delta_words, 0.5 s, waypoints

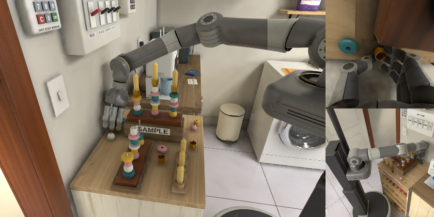R -222 532 798, -18 95 -25, 7 -24 -97, 15, tips 0 -20 175, 30 18 178, 0 18 178, -30 16 177. Base. Camera 564, 1 48 87, 100 -2 0

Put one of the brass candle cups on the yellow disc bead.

R right 4 up 27 away 9 cw 3 tipleft 1 close 15t500505499i500497499m500497499r500499500 B500500500
